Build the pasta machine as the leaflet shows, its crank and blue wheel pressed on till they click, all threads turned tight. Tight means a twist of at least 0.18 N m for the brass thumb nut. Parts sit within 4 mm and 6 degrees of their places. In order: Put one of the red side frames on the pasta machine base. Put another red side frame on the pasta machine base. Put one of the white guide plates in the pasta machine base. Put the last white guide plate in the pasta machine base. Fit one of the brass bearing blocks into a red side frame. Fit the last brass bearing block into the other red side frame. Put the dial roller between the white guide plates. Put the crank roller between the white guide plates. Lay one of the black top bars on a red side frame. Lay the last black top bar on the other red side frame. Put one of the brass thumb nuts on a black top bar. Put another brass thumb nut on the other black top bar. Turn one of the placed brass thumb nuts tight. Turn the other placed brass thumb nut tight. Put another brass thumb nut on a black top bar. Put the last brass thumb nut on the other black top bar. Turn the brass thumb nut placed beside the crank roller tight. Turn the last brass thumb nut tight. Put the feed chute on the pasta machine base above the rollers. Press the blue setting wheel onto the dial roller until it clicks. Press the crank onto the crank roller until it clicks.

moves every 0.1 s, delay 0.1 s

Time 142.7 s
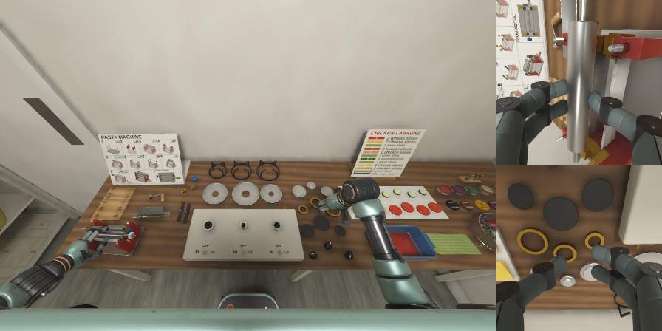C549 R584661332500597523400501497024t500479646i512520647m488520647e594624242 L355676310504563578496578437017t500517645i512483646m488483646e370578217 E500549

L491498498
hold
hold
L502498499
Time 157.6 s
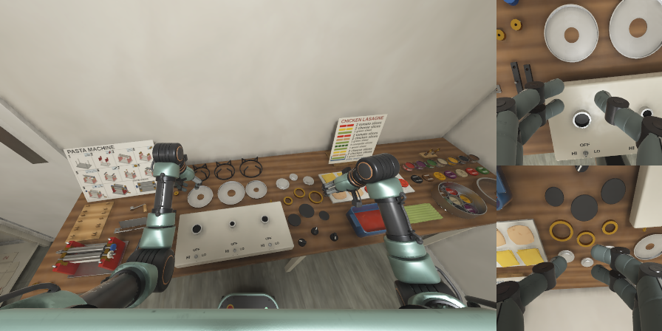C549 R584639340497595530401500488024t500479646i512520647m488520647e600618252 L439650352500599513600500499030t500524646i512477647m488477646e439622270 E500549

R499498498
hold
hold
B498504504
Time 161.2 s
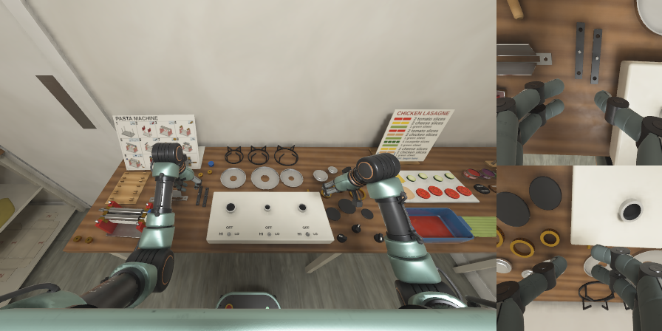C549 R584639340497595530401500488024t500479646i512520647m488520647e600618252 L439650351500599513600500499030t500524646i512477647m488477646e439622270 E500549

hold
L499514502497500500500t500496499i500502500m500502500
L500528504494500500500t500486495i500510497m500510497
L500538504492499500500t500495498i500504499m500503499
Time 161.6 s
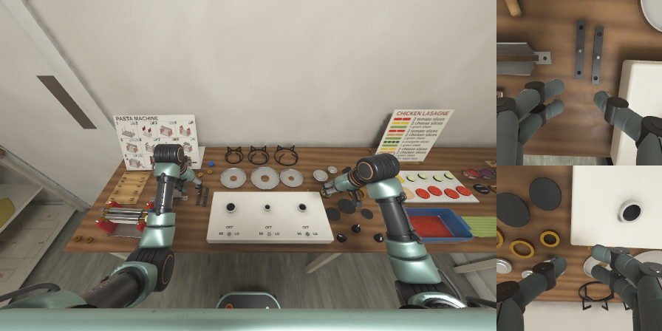C549 R584639340497595530401500488024t500479646i512520647m488520647e600618252 L439656352500600509600500499023t500520645i512479646m488479646e439622271 E500549

L501541502492499500500t500486495i500511497m500511497
L500537499494500500500t500506503i500497502m500497502
L500527498497500500500t500507503
L500514498i500494502
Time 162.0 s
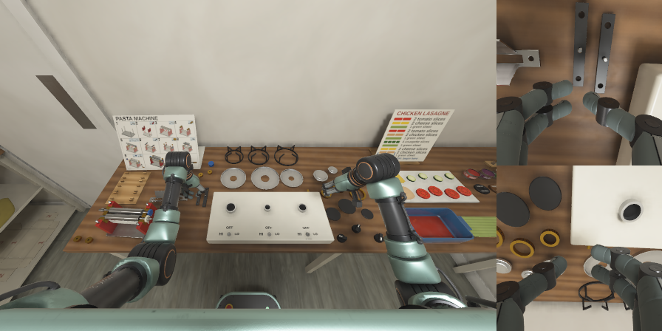C549 R584639340497595530401500488024t500479646i512520647m488520647e600618252 L439671352500600500600500500018t500518645i512482646m488482646e440621273 E500549

L500504499
Lm500499500
hold
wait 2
L499498499
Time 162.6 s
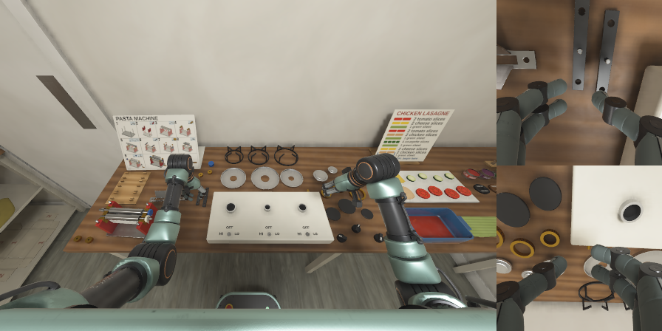C549 R584639340497595530401500488024t500479646i512520647m488520647e600618252 L440672353500600500600500500025t500522646i512479647m488480647e440621273 E500549

L498498499
hold
hold
hold
L500501505t500501500i500499500m500499500
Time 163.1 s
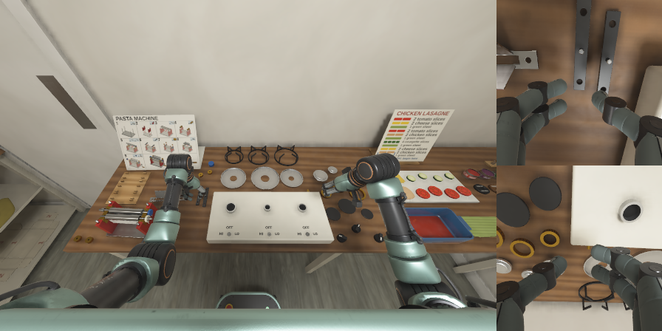C549 R584639340497595530401500488024t500479646i512520647m488520647e600618252 L439672353500600500600500500025t500522646i512479647m488480647e440621273 E500549

L499503513
L498507521
L497512523
L498518517
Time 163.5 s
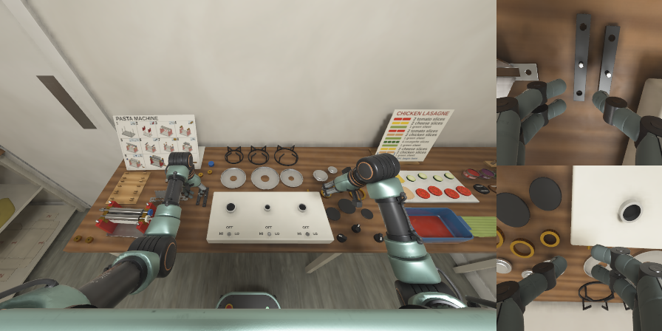C549 R584639340497595530401500488024t500479646i512520647m488520647e600618252 L439674359500600500600500500026t500522646i512479647m488479647e440616281 E500549

L499522508
L500519501
L499513499
L497505499
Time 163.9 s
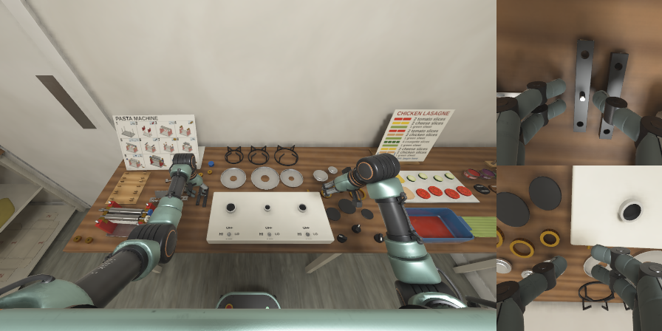C549 R584639340497595530401500488024t500479646i512520647m488520647e600618252 L438683363500600500600500500026t500522646i512479647m488479647e440614284 E500549

L495502499
L490502499m500499500
L487502499
L487502498
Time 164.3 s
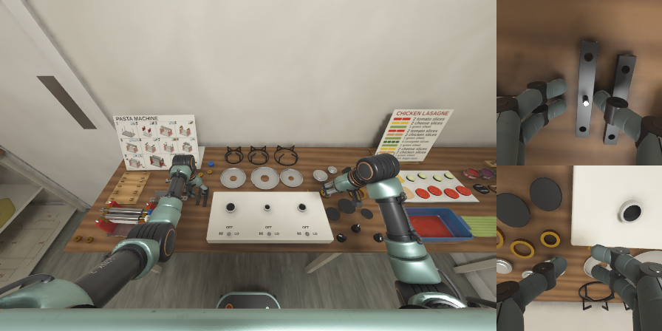C549 R584639340497595530401500488024t500479646i512520647m488520647e600618252 L436683364500600500600500500028t500524646i512479647m488479646e438614285 E500549

L490502498i500499500
L493502497m500499500
hold
Lt500498499m500498500
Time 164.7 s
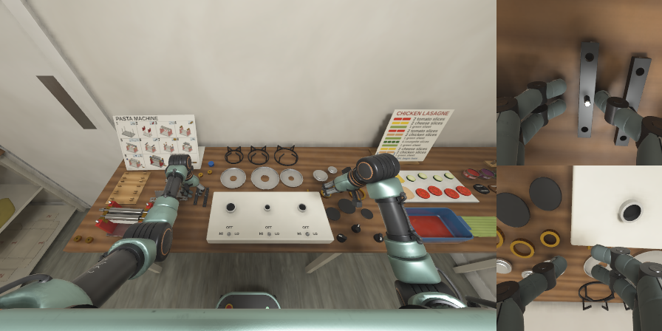C549 R584639340497595530401500488024t500479646i512520647m488520647e600618252 L434683364500600500600500500028t500524646i512479646m488479646e437614284 E500549

Lt500497499m500499500
R499499499 Lt500498499i500503500m500503500
L497501498t500486495i500510497m500510497
L496501498t500473487i500520492m500520492
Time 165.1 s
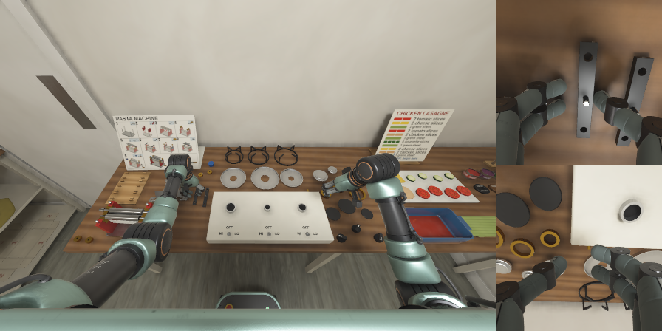C549 R584639340497595530401500488024t500479646i512520647m488520647e600618252 L433683363500600500600500500022t500520644i512482646m488481646e436613284 E500549

L497501498t500464480i500528487m500528487
L497499498t500475486i500521490m500520491
Lt500484492i500516494m500515494
Lt500489496i500509498m500509498
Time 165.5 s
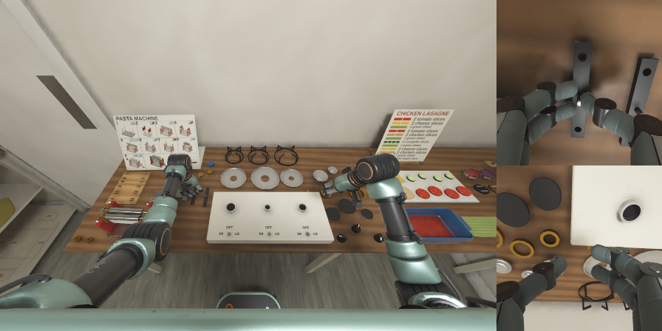C549 R584639340497595530401500488024t500479646i512520647m488520647e600618252 L432683364500600500600500500001t500509640i512490643m488490642e436613284 E500549

Lt500494499i500504500m500504500
Lt500500501i500500501m500499501
Lt500504502i500497501m500497501
Lt500506503i500495502m500495502
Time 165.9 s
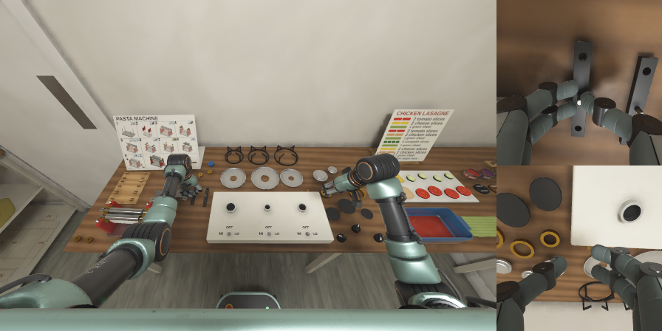C549 R584639340497595530401500488024t500479646i512520647m488520647e600618252 L432683364500600500600500500001t500509642i512491644m488491643e436613285 E500549

Lt500509503i500491503m500491503
Lt500512504i500490503m500491503
Lt500513504m500493502
Lt500513504
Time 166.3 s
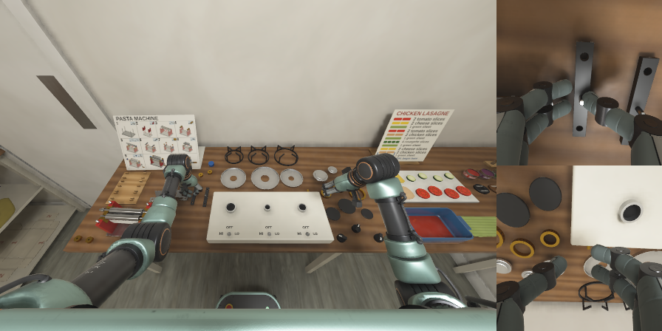C549 R584639340497595530401500488024t500479646i512520647m488520647e600618252 L432683364500600500600500500016t500516644i512482647m488482646e436613284 E500549

Lm500497500
Li500497500
Li500497500m500497500
Li500497500
